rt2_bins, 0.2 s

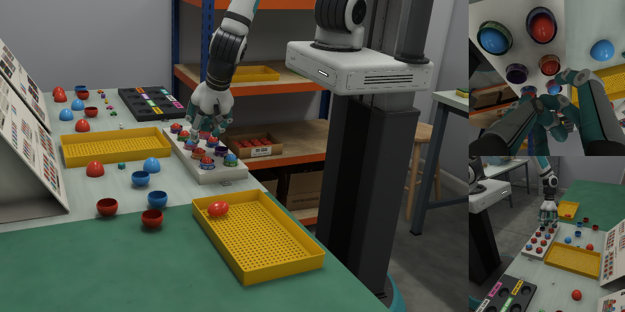R 481 114 87, 11 -34 -94, 44 -83 35, 20, tips 0 29 98, 31 -10 147, 5 -12 114, -6 -11 115, -32 -10 147. Camera 815 1249 527, -32 -86 -39, -94 33 5

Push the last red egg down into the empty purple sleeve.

0 133 153 130 128 140 153 219 128 128 128 128 128 128 128 128 128 128 128 128 129 128 128
